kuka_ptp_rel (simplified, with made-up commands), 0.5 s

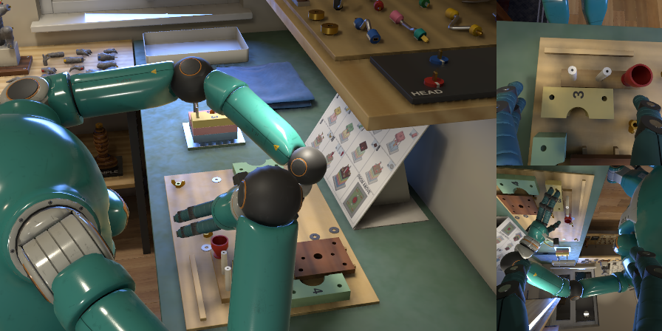R joints 41 67 39 128 132 -102 -105, 302 -243 332, 8 76 -64, -100 10 -1, 126, tips 0 -75 146, 12 74 147, -12 74 147. L joints 124 16 -103 64 -44 87 139, 405 -77 85, -47 12 -88, 24 97 0, 126, tips 0 80 143, 12 -80 144, -12 -79 144. Torso joints 415. Base. Camera 27 -945 877, 34 78 -52, 91 -40 0

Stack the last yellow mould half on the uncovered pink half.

R: PTP_REL {A1 -0.04, A2 -0.03, A3 0.06, A4 -0.01, A5 0.01, A6 -0.04, A7 -0.02}
L: PTP_REL {A1 -1.31, A2 -1.32, A3 -0.48, A4 -1.19, A5 -0.50, A6 -1.07, A7 0.03}
